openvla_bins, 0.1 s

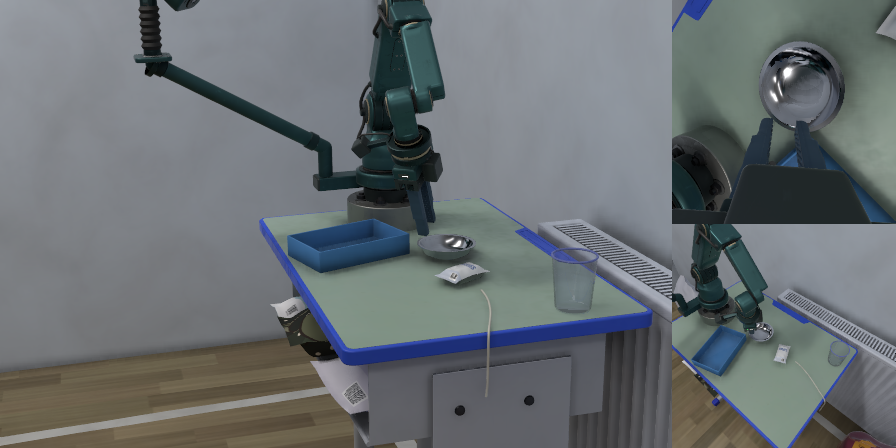R 147 -4 1670, 21 75 62, -39 65 -65, 22. Camera 532, -3 -96 -29

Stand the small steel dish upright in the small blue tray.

129 130 123 128 128 128 69
